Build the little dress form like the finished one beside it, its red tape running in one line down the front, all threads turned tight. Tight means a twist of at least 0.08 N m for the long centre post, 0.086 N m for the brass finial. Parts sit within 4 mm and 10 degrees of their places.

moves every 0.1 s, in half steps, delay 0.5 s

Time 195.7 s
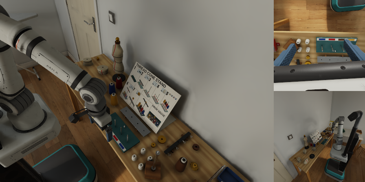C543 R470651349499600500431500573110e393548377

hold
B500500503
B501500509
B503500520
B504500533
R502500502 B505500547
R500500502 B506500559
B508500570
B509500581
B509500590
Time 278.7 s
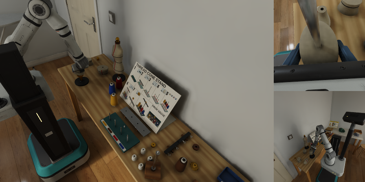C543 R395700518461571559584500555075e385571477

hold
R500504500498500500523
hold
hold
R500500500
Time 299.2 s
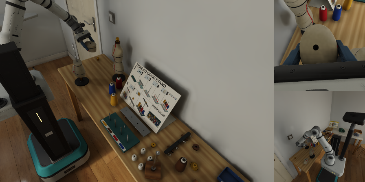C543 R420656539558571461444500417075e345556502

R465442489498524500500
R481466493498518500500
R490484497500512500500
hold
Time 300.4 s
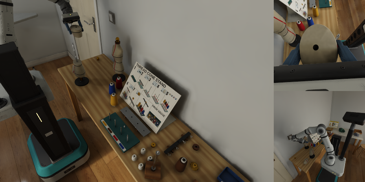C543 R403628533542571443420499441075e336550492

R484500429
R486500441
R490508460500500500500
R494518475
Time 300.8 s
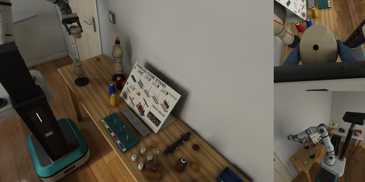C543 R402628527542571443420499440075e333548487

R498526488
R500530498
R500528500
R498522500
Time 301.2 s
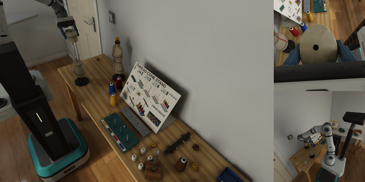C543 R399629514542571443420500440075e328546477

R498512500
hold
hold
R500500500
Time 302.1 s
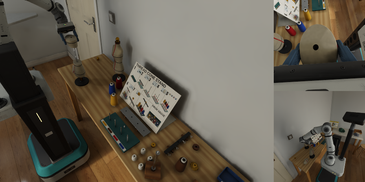C543 R398636512542571443420500440075e330546479

R500582500
R500588500
R500584500
R502574500
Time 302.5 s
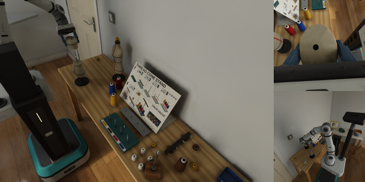C543 R399642512542571443420500440075e332547482

R500556500
R500540500
R500528500
R500518500
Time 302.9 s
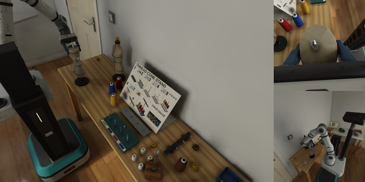C543 R399660512542570443420500440075e338551492

R500508500
hold
hold
R500502500500500500523
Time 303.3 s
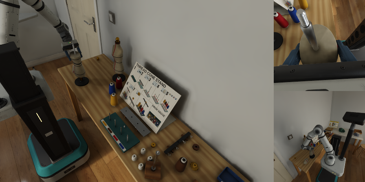C543 R399670512542571443420500440075e343554499

hold
hold
hold
hold
hold
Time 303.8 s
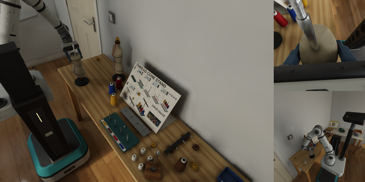C543 R398671512542571443420500440075e343555499

R497494504
R492486511
R482470524
R472454538
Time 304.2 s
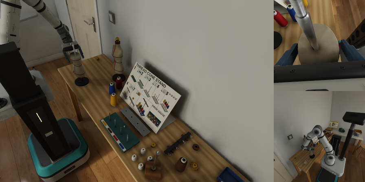C543 R399671512542571443420500440098e343555500

R467446546500500500460
R467450544502500500460
R469466544504502503460
R469488548505504505463
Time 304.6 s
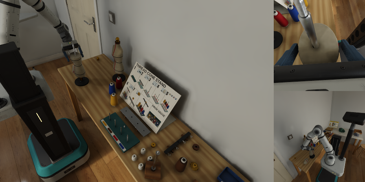C543 R397668515542571443420500440098e341554499

R465514558507502505500
R464540567509498507500
R463560571509494507500
R468572568509490507500
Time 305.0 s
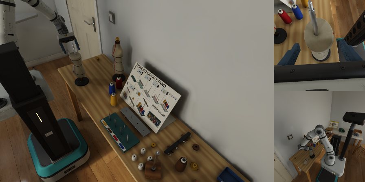C543 R390658524542572444420500440082e335552496

R473580563511488508500
R477584559511486510500
R480586554511488510500
R483588546511490508500
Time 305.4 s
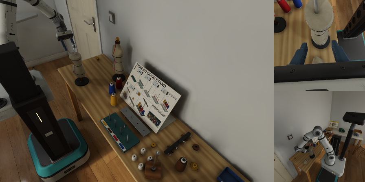C543 R382665538539577449420500440054e335556506

R489582531509494507500
R497572518507498507500
R503554507505500505500
R504534499504500503500
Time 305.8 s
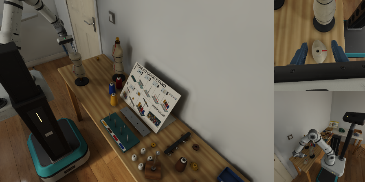C543 R377683551538582458426499433054e336564519

R503516496
R502506498502500500500
hold
hold
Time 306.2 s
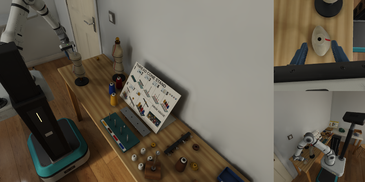C543 R376699556535586463428499431054e339571527

hold
hold
R505512493
R510528487
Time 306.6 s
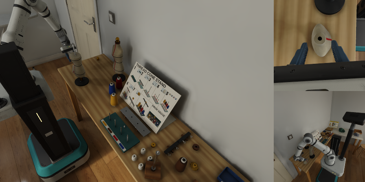C543 R376701555535587464428500431054e340572528

R513540484
R515542482
R513534484
R510522489
R505512495
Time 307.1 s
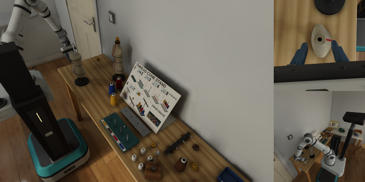C543 R377704554535587464428500431054e341574529

hold
hold
hold
R500500500500500500476
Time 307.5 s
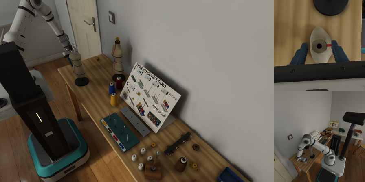C543 R380712551535587464428500431054e344578532

hold
hold
hold
hold
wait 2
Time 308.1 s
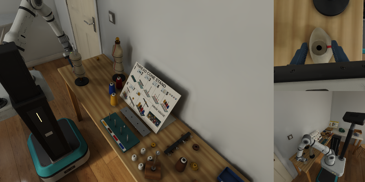C543 R380712550535587464428500431053e344578532

hold
R500500500500500500495
hold
hold
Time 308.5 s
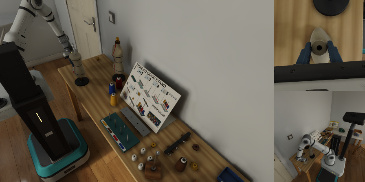C543 R380712550535587464428500431035e344578532

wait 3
R500484500
R500466500
R500440500
R504420499
R511404496
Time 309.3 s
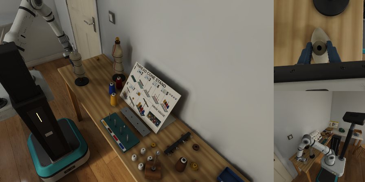C543 R380712550535587464428500431032e344578532

R515396494
R522394491
R526394488
R530396486500498500500
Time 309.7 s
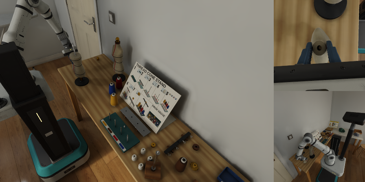C543 R380700551535587464428500431032e342570525

R533398483500496500500
R533400479498494500500
R536402477498492500500
R536402473500494500500
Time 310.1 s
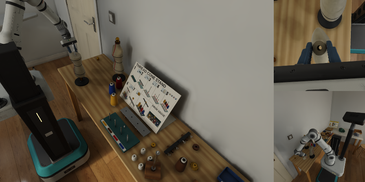C543 R385678549535587464428500431032e339559511

R535402469500494498500
R534402464
R532406460498500500500
R532410458498508500500
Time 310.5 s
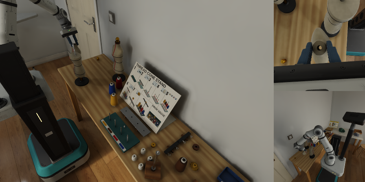C543 R392656544536587466431500428032e336552496

R529418456500516500500
R520436462500522500500
R512456471498522500500
R507474483498518500500
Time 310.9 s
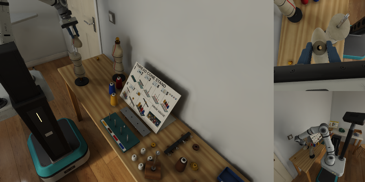C543 R399635537537587467433500426032e332547484

R503486492500512498500
R501494496500506498500
hold
hold
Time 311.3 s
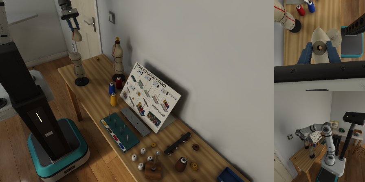C543 R404621529531587462423500436032e331546479

R495500491
R489500478
R483500461500502500500
R479502450
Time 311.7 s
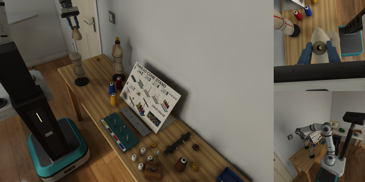C543 R404619527530586460419500441032e331546479

R481502453
R483504463
R489512478500502502500
R496522489
